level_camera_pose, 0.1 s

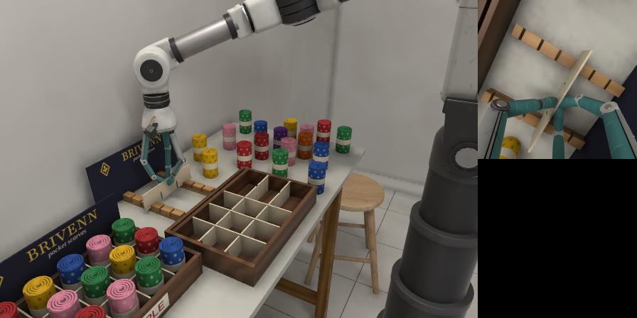R -193 482 820, 0 100 0, -85 1 52, 0, tips 0 -5 198, 3 4 199, -3 4 199. Base. Camera 531, -1 46 89, 100 2 0
R452620455500600500415501552000t500500500i500500500m500500500 B500500500

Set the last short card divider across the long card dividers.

R455612454500600500419500559067t500534482i458473471m542474471
